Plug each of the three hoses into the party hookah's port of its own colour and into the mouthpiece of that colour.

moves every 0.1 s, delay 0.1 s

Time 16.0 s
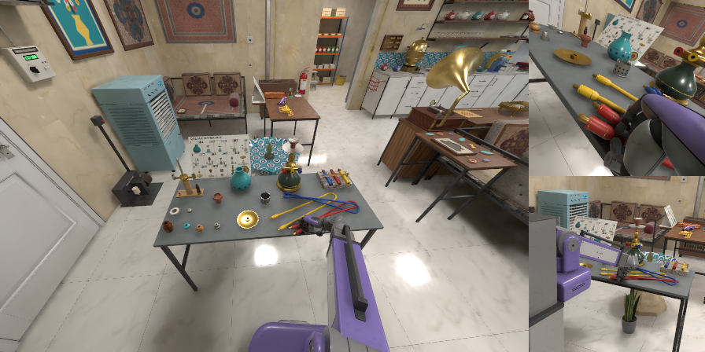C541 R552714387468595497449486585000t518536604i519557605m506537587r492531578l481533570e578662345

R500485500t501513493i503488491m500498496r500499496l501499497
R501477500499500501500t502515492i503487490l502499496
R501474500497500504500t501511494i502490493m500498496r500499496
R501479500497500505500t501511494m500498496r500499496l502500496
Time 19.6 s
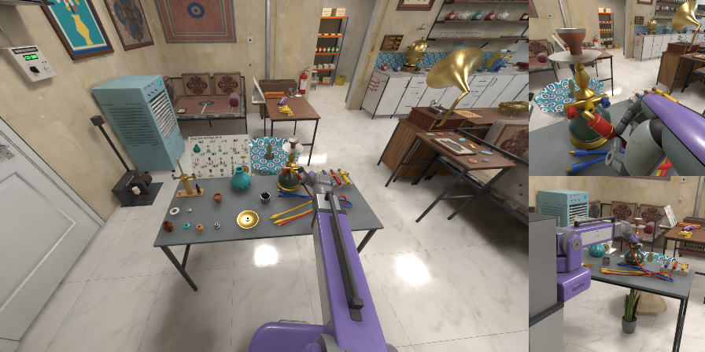C541 R554663429455579542568500573000t518537605i523556605m507534579r492530571l482531563e557625362

R551529504495517495500t500511493i498489492l501500500
R552530503495516495500t501512493m500500499r500500498
R553530503494516495500t501512492i502488492
R552529504494516496500t500513491i502488491m500500499l501500500
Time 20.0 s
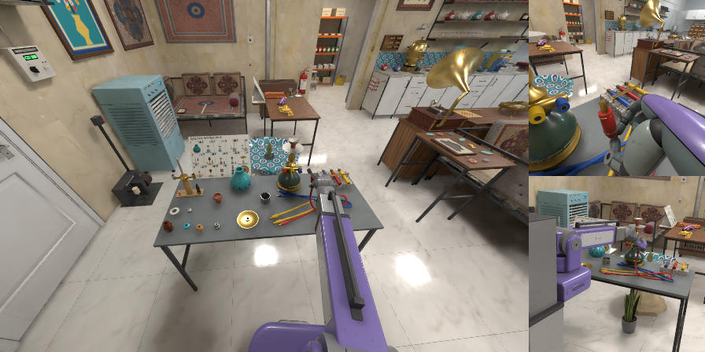C541 R574674431469584545583500556000t519536605i520556604m507534578r492530571l483531563e565633367

R552529504494517496500t500514490i502487490r500500497l501500499
R551529504494516496500t499515490m500500499
R551529504494516496500t499512493i502490494m500499498
R551529504493516497500t500512493i502491494r500500498
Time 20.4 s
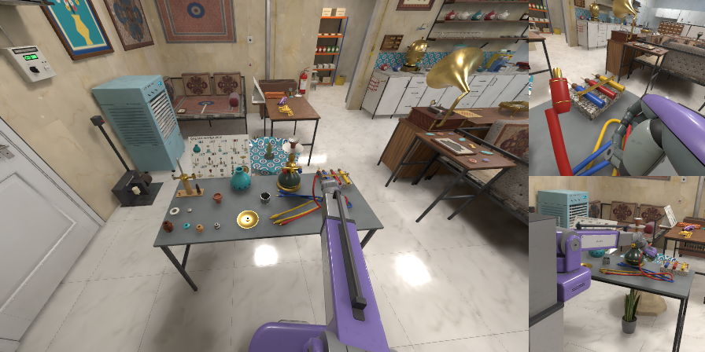C541 R595686433482589543593501537000t519541602i521551600m507534577r492530569l483531562e575641375

R494495499501498500500t500513492i502490493r500500498l501500500
Rt501514491i503489492m500500499r499500497l501500499
Rt501514490i503488491m500500498
Rt501515489i503488490
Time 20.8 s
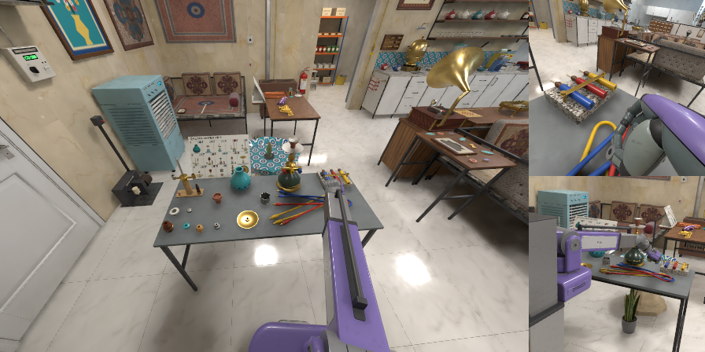C541 R595687433484589543594500535000t519542603i520551601m507533575r492530568l483531561e573640374

Ri503487490r500500497l501500500
R499499499t501516488i503487489m500500499l501500500
R493500498499496500500t502516488m500500499l501500499
R486501498498492500500t502517487i503486488m500500498r500500497
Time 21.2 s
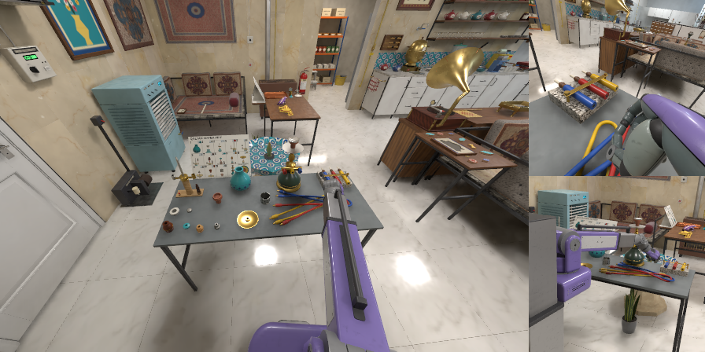C541 R595687433483589543593500536000t518542603i520551601m507533574r492530566l483530559e573640374

R477502498497487499500
R471502498496483498500t502518486i504485487
R466503497496481497500m500500499l501501500
R465503497496480497500t503519485i504484486m500500499l501501499
